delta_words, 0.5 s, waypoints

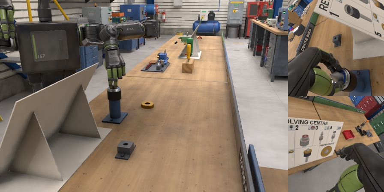R -448 91 900, 0 100 0, 41 0 -91, 96, tips 15 -12 123, 21 106 124, 4 106 125, -13 107 122, -28 104 102. L -131 313 1037, 5 100 -3, -23 4 97, 23, tips 14 -28 125, 24 -65 125, 6 -66 126, -10 -40 66, -22 -39 60. Base. Camera 466, 0 33 94, 100 1 0

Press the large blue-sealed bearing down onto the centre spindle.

R right 2 down 1 near 1 tipaway 0 L right 2 down 16 away 1 tipaway 1 tipleft 3 close 1t504499500i500500500m500501500r500500499l500500500 B500500500
